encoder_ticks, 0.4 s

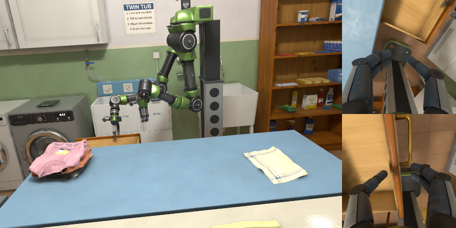R joints -24 22 67 37 -72 105, 564 61 817, 5 0 -100, 2 -100 0, 50, tips 0 -34 145, 12 33 146, -12 33 146. L joints 25 -14 135 55 -114 111, 351 232 982, 5 -15 -99, 32 -94 16, 33, tips 0 25 146, 12 -24 146, -12 -24 146. Torso joints 677. Base. Camera 242 1660 1458, -4 -95 -31, -100 6 -6
1775,2300,2805,2472,1225,3248,50,0,-34,145,12,33,146,-12,33,146,2332,1892,3586,2679,747,3313,33,0,25,146,12,-24,146,-12,-24,146,677,0,0,2048

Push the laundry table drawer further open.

1778,2299,2801,2474,1229,3242,50,0,-34,145,12,33,146,-12,33,146,2332,1892,3586,2679,747,3313,33,0,25,146,12,-25,146,-12,-25,146,677,0,0,2048
